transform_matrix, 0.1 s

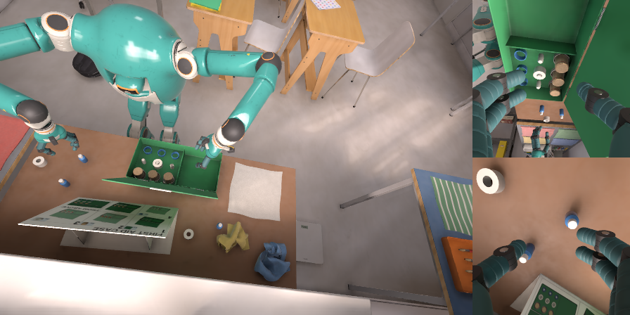R 447 -194 139, 6 -9 -99, -66 74 -11, 55, tips 0 -37 145, 12 35 146, -12 35 147. L 421 348 250, 4 -41 -91, 100 9 0, 56, tips 0 37 146, 12 -36 147, -12 -36 147. Base. Camera 790 392 1028, -45 12 -89, -11 98 18
right matrix: -0.748 -0.660 0.065 0.447 -0.663 0.744 -0.086 -0.194 0.008 -0.107 -0.994 0.139; gripper: 0.055; thumb: 0.000 -0.037 0.145; index: 0.012 0.035 0.146; middle: -0.012 0.035 0.147
left matrix: -0.078 0.996 0.036 0.421 0.906 0.086 -0.415 0.348 -0.416 0.000 -0.909 0.250; gripper: 0.056; thumb: 0.000 0.037 0.146; index: 0.012 -0.036 0.147; middle: -0.012 -0.036 0.147
base: 0.000 0.000 0.000

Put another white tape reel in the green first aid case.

right matrix: -0.782 -0.620 0.060 0.454 -0.623 0.777 -0.089 -0.244 0.008 -0.107 -0.994 0.137; thumb: 0.000 -0.036 0.145; index: 0.012 0.036 0.146; middle: -0.012 0.036 0.147
left matrix: -0.078 0.996 0.035 0.421 0.907 0.086 -0.413 0.349 -0.415 0.000 -0.910 0.250
